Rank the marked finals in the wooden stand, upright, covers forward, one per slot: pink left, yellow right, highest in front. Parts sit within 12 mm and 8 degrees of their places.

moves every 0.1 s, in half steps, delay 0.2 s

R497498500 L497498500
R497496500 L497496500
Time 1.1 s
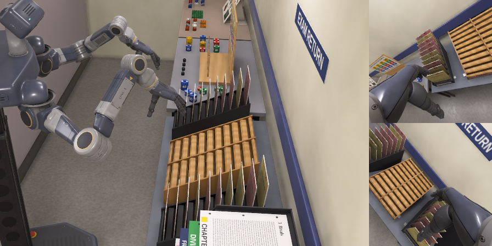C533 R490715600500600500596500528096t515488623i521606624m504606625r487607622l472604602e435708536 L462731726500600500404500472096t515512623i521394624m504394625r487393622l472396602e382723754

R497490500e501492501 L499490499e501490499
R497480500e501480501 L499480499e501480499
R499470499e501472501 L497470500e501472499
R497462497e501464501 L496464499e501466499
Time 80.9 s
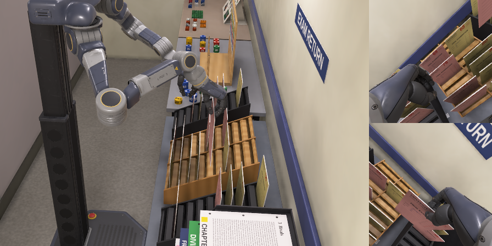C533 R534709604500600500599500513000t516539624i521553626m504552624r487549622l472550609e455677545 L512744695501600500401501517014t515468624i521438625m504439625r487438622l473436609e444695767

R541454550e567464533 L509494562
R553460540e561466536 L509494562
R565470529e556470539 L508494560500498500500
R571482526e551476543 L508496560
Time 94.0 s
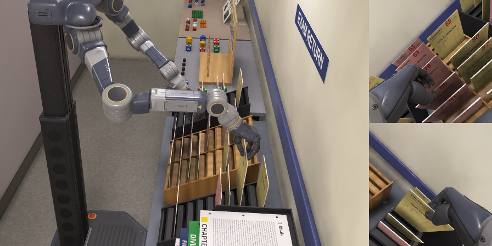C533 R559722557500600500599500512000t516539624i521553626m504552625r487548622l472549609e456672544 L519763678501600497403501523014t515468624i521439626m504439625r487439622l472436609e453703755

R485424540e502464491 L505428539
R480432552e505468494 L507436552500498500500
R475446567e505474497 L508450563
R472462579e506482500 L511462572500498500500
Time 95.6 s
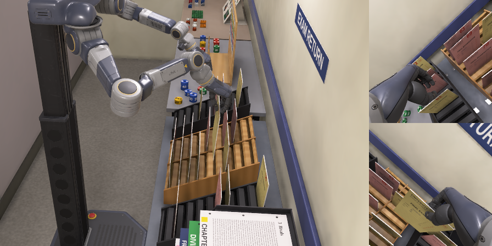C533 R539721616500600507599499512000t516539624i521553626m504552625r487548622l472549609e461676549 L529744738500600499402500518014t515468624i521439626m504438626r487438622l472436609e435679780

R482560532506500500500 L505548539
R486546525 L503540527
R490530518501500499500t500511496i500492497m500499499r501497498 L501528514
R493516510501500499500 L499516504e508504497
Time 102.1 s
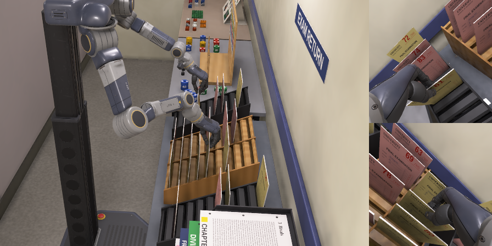C533 R534768632501600501600499510000t516539624i522553626m504552624r487549622l472549609e457709567 L528772750500600500401500515000t515462625i521449626m504449625r488451622l473451609e434687775

Re452540551
Re455534556
R499498499e459530557
Re465524557
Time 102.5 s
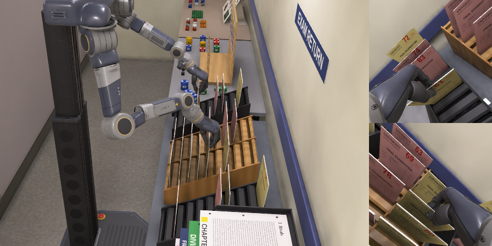C533 R534768632501600501600499510000t516539624i522553626m504552624r487549622l472549609e446718579 L528772750500600500401500515000t515462625i521449626m504449625r488451622l473451609e434687775

Re477514541 Li500502498r500501499
R496500499
R497500497
hold
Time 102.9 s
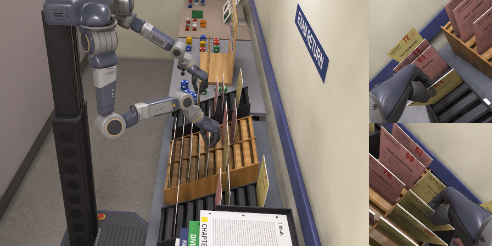C533 R534768632501600501600499510000t516539624i522553626m504552624r487549622l472549609e440721587 L528772750500600500401500515000t515462625i521449626m504449625r488451622l473451609e435687775

hold
Rt500509497r500499499 L500490497
Rt500504499i499497499r500499500 L500480497501502501500
Rt500499500i500501500m500501500r500501500 L501464499501506501500
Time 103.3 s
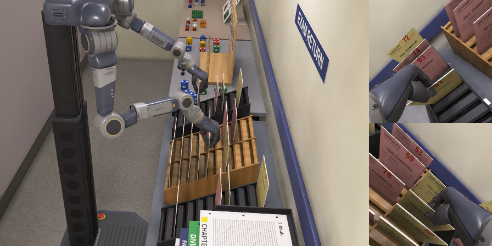C533 R534768632501600501600499510000t516539624i522553626m504552624r487549622l472549609e440721587 L528772750500600500401500515000t515462625i521449626m504449625r488451622l473451609e435687775

Rt500498500i500502500m500502500r500502500l500502500 L504448498500506500500
R497492497t500497500i500503500m500504500r500504500l500504500 L507430498501506499500t501487495i499502498r500501500e508454524
R497484497t500496500i500504500m500505500r500504500l500505500 L508416497501506499500
R499470499t500495500i500508500m500506501r501508499l500511500 L508412491500506500500
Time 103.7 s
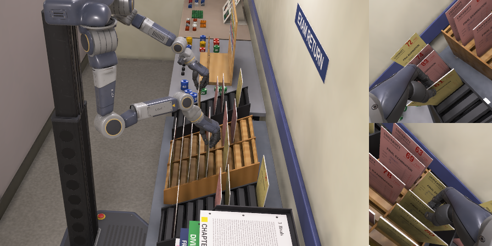C533 R534768632501600501600499510002t516537624i522554626m504553624r487550622l472550609e440721587 L529763750500600500402500519000t515462625i521449626m504449625r488451622l473451609e435680779

R499456499t500497500i500506499m500505501r500508500l500509500 L506416487
R498442496r500508500 L504426474
R498436493l500504500 L501434460e515472508
R493444483m500501500r500502500 L498442445e520482505
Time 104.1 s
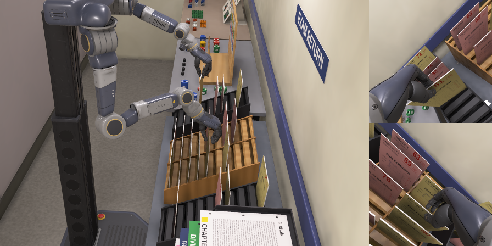C533 R535760632501600501600499509013t515532624i522561626m504560625r487559621l472561609e443721585 L531744748500600501402500522000t515462624i521449626m504449625r487451622l473451609e436671783

R487456475 L498448431
R481474459i499499500 L494450417
R474492448499502501500e458506508 L492448407
R471504442e451506507 L492448407
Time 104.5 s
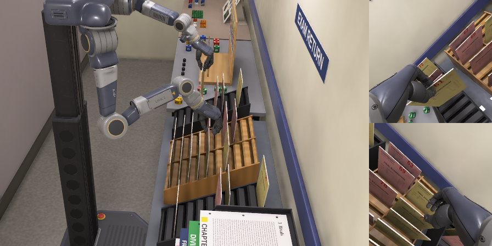C533 R533749628501600501600498510014t516532624i521562625m504561625r487562621l472564609e441720584 L531732735500600501402500522000t515462624i521449626m504449625r487451622l473451609e441669783

R471510436e452496484 L494450411
R469512432e455486457 L495450410
R466516430e456478444 L496448405
R465516428501502501500e459466429 L503448404
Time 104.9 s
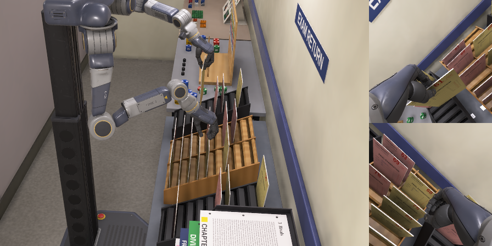C533 R527750615501600500600499509014t516532624i521561625m504561625r487562621l472564609e430720581 L530721715500600501402500522000t515462624i521449626m504449625r487451622l473451609e456670781

R465516428e464450411 L509450403e609480456
R466516430500502500500e469438408 L516456404e610478443
R466516430500502500500e473432414 L526462405e604480432
R465514431e474426421 L536466406500502500500e596480422
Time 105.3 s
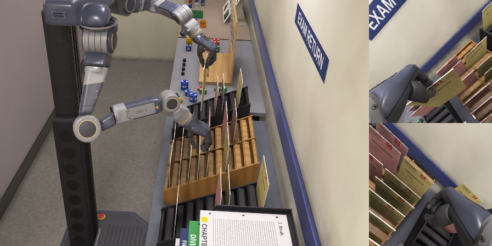C533 R520753599501600501600499508014t516532624i521561625m504561625r487562621l472564609e421709563 L532710694500600501402500522000t515462624i521449626m504449625r487451622l473451609e480666771

R467514432500502500500e480420429 L540470407e586478416
R468514431e485418436 L543472407e574478411
R468514431e491416444 L544476405e566480409
R467514432499502501500e489426458 L544476405e554480406
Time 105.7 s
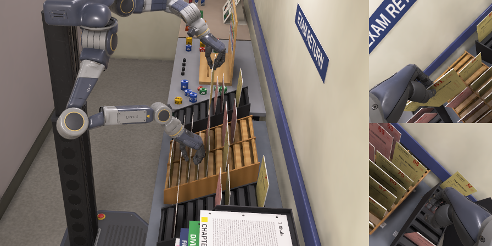C533 R513757584501600500600499507014t516532624i521561625m504561625r487562621l472564609e416692546 L541702673499600501403499523000t515462624i521449626m504449625r487451622l473451609e500661753

R467514432e486440474 L544476405e546480404
R468518439 L543478407e537482402
R473524449 L544482408e529482402
R479524460 L542488417501500499500e520482405
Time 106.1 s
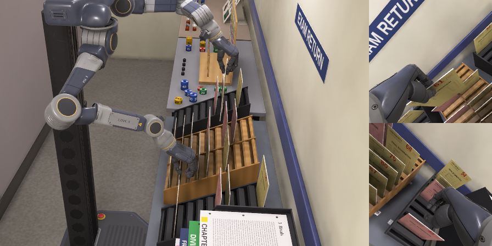C533 R506761568500600500600500506014t516532624i521561625m504561625r487562621l472564609e412677540 L552697651499600501403499523000t515462624i521449626m504449625r487451622l473451609e511657731

R484522473 L536498427503500497500e512490412
R491520486 L528516442503500497500e506498425
R496514499 L520534456504500498500
R497508503 L511556475504500498500
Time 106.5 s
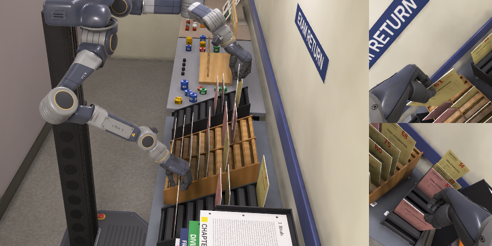C533 R502766559500600500600500506014t516532624i521561625m504561625r487562621l472564609e413674538 L561696632499600503403499523000t515462624i521449626m504449625r487451622l473451609e514654712

L504572487504500498500
L498582493504500498500
L494586495504500498500e493532481
L494576497504500498500
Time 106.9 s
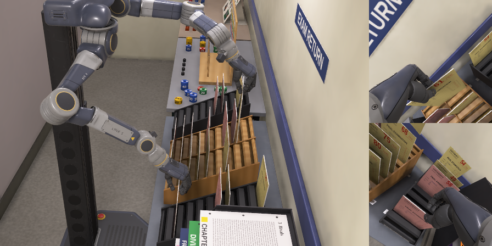C533 R502768559500600500600500506014t516532624i521561625m504561625r487562621l472564609e413675538 L563710627500600507403498522000t515462624i521449626m504449625r487451622l473451609e513661704

L496560499
L494542500
L497524503
L497510503
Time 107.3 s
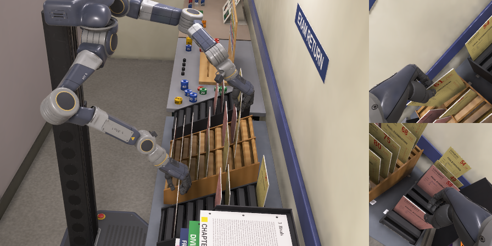C533 R502768559500600500600500506014t516532624i521561625m504561625r487562621l472564609e413675538 L563726625500600509403498522000t515462624i521449626m504449625r487451622l473451609e511667702

hold
hold
hold
hold
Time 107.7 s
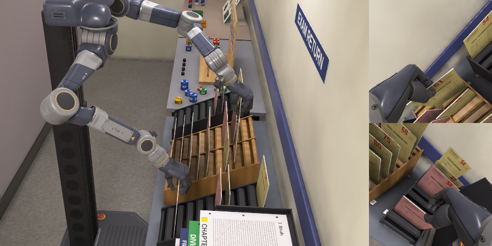C533 R502768559500600500600500506014t516532624i521561625m504561625r487562621l472564609e413675538 L563728625500600509403498522000t515462624i521449626m504449625r487451622l473451609e511668702

hold
R497498506 L497496506
Lt500488496i500502498r500502499
R499498504
hold
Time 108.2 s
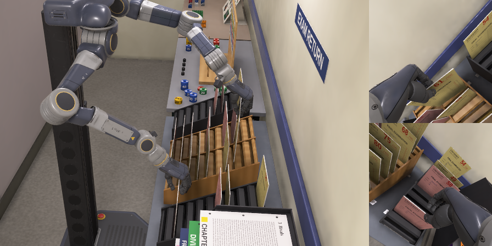C533 R502768560500600500600500506014t516532624i521561625m504561625r487562621l472564609e413675538 L562728626500600509403498522000t515462624i521449626m504449625r487451622l473451609e511667702

hold
R499504504 L497514506503494500500
R500510506 L496528507503488500500
R500518503 L495534503500488500500
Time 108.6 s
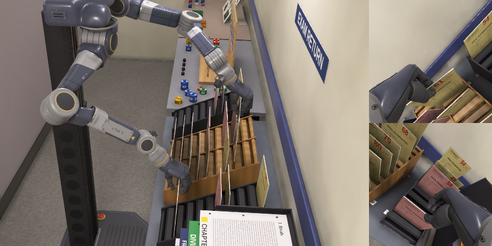C533 R503768560500600500600500506014t516532624i521561625m504561625r487562621l472564609e413676539 L563729626500599510402498520000t514462624i521449626m504449625r487451622l473451609e511668702

R499524501 L496534502500490500500
R495526503 L500526497
R489524503 L504514493
R485522502500502500500 L505510491
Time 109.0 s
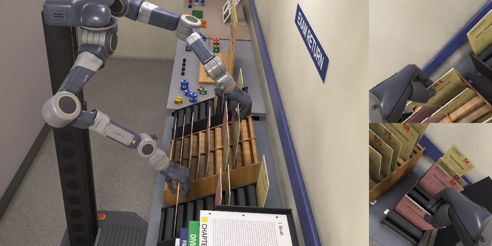C533 R503774560500600500600500506014t516532624i521561625m504561625r487562621l472564609e414679540 L562737626499599511401498513000t514462624i521449626m504449625r487451622l473451609e509671698

R485520502 L505512491499500499500
R489520503 L501516496
R492518503t499504500i500496500m500496500r500496500l500495500 L496522504497500500500e499504499
R495512503t499505500i500495500 L494532513494500500500
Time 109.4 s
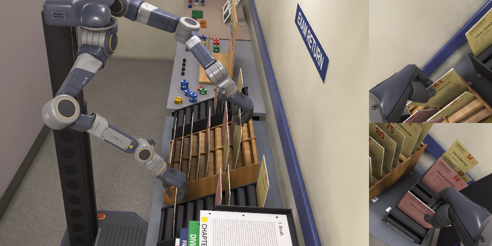C533 R500779560500600500600500505014t516532624i521561625m504561625r487562621l472564609e412682542 L564740624499599510401498513000t514462624i521449626m504449625r487451622l473451609e508673695

R499504501t500505500i500495500m500495500r500495500l500494500 L494540522493500499500
R499500501t500505500i500495500m500495500r500495500l500494500 L494546524492500500500
Rt500505500i500495500m500495500r500495500l500494500 L496546523489500501500
Rt500505500i500495500m500495500r500495500 L498536520490498499500
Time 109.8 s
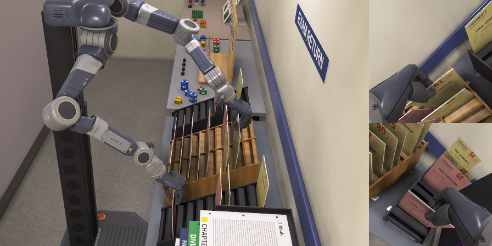C533 R500781560500600500600500505002t515538625i521555626m504555625r487556621l472557609e412683542 L563749627499600505401498514000t514462624i521449626m504449625r487451622l473451609e507677699

Rt500503499i500498499m501500500r500494500l501496500 L498526514493500499500
Rt501507497i500496498m500500499 L498512509
Rt501512495i500494497m500499498
L497498503
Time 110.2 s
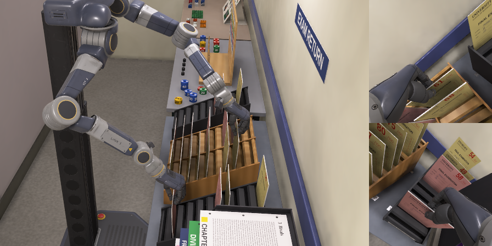C533 R500781560500600500600500505000t515539625i521554626m504553625r487550622l473551610e412683542 L563755630499600500401499514000t514462624i521449626m504449625r487451622l473451609e506681703

Rt501512496i499493497m500498499r501498499l500499500
Ri499492497 Lt501491497i500502499m500501499
R500492503500498500500 Lt500497499i500501500r500501500
R500482503500496500500 Lt500501500i500499500m500499500r500499500l500499500
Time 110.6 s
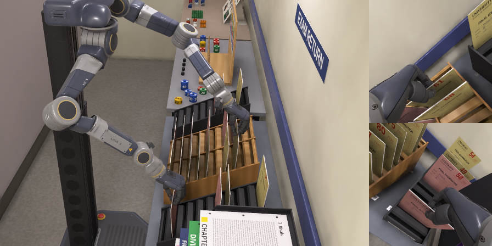C533 R500781560500600500600500505000t515540624i521554625m504553624r488550622l473550610e412683542 L563755630499600500401499514000t515462624i521449626m504449625r487451622l473451609e506681704

R501466501500496500500 Lt500502500i500497501m500497501r500498500l500497500
R503448503500494500500 Lt500503500i500496501m500496501r500495500l500496500
R507430501500494500500 L499490501t500503499i500492501m500495500r500495500l500495500
R509418502500494500500 L499478501t500505500i500489500m500493500r500489500l500492500
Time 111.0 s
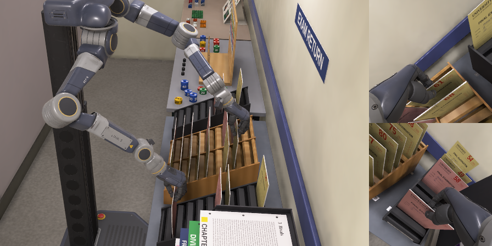C533 R500774560500600500600500509000t515540624i521554626m504553624r488550622l473550610e414677539 L563755630499600500401499514003t514465625i521447626m504446625r487449622l473448609e506681704

R509416505500494500500 L500460503t501502500i500490500e511478502
R509416508 L499442504i501492500l500493500
R508420515 L498424511i500499499m500498500r501498500l500495500
R506426527 L498414523
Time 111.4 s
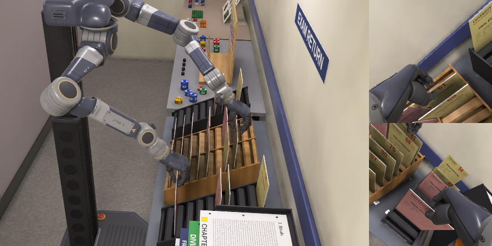C533 R503755561500600500599500512000t516540624i521554626m504553624r488549622l473550610e416660533 L563747630499600500401499513015t515468624i521437627m504440625r487438622l473440609e508677706

R502432540 L499416537i500502499e514462542
R501434549 L497422551e510462555
R503432562 L495434568e504472565
R504428571 L496448582e496482574
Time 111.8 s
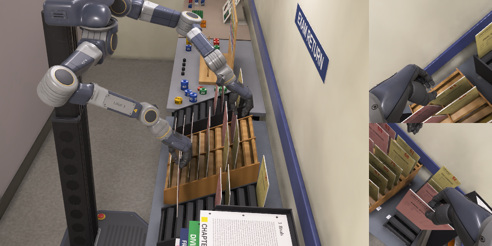C533 R504740568500600500599500512000t516540624i521554626m504553624r488549622l473550610e415655533 L563729637499600500401500513015t515468624i521439626m504438625r488438622l473436609e511670716

R501428576 L495464592e487488580
R502432579 L496476598e479494583
R505440585t500511496r500499499 L496488601e471498584
R505448588 L494498602e464502583
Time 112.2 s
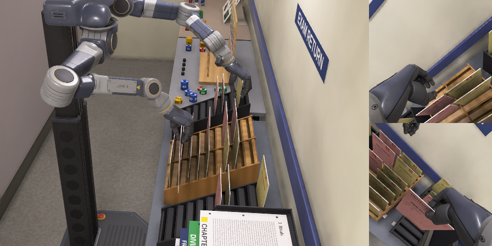C533 R505724585500600500599500512000t516540624i521554626m504553624r488549622l473550610e419656532 L563720657499600500401500513015t515468624i521439626m504438625r488438622l473436609e508667735

R507458592e605522497 L496502604e458502583
R514464593e628522507 L496502604500502500500e452502581
R523468591e643518520 L494502605e449500572
R533470586e645510536 L494502605e444500565
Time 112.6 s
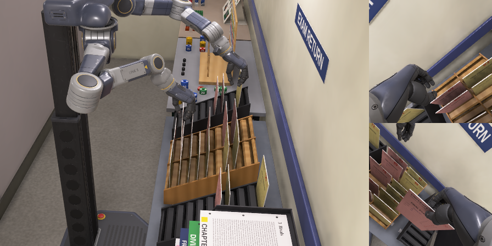C533 R507714604500600500599500512000t515540624i521554626m504553624r488550621l473550610e442661532 L562720679500600500401500514015t515468624i521439626m504438625r488438622l473436609e498667753

R547472580e634502548 L494502605e442502558
R559472575e619494556 L494504602e442498556
R568470568e602488559 L494510599e443498548
R573470565e590482559 L496518598501502499500
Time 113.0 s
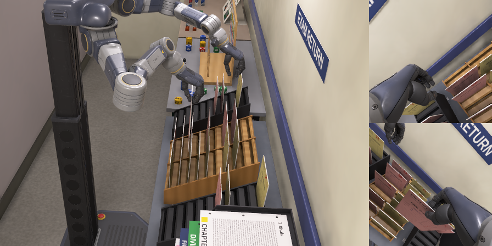C533 R518708622499600500599501512000t515540624i521554626m504553624r488550621l473550610e471661542 L561721703499600500401499514015t515468624i521439626m504438625r488438622l473436609e484667768

R576472562 L495528595
R577470561 L495536592
R577470561 L494544591
R577472561e553480566 L494548588e461512513
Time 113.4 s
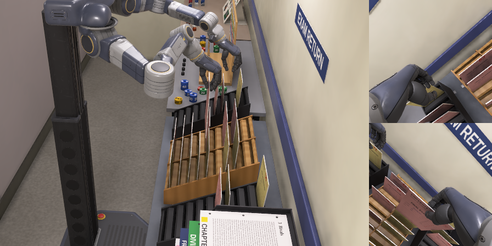C533 R535702637499600500599501512000t515540624i521554626m504553624r488550621l473550610e490658557 L560727724500600500401500515015t515468624i521439626m504438625r488438622l473436609e471669775

R577474561e548478570 L496548582e471510509
R577474561500500497500e544480574 L496550574e478514504
R579480562e540484581 L495546554e484520499
R576486562497500497500 L495538539e493518496
